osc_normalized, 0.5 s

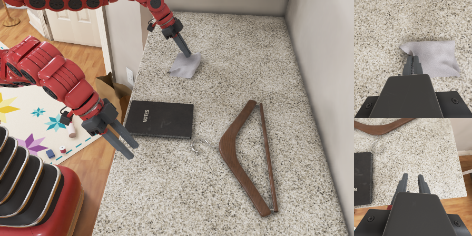R 691 -299 126, 58 -10 -81, -17 -99 0, 24. L 799 276 33, 55 -10 -83, -23 -97 -3, 3. Camera 840 -814 757, -5 71 -70, 100 8 1

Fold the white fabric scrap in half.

[-0.001, -0.002, 0.000, 0.000, 0.000, 0.000, 0.39, -0.062, -0.253, 0.204, 0.395, -0.096, 0.004, 0.86]
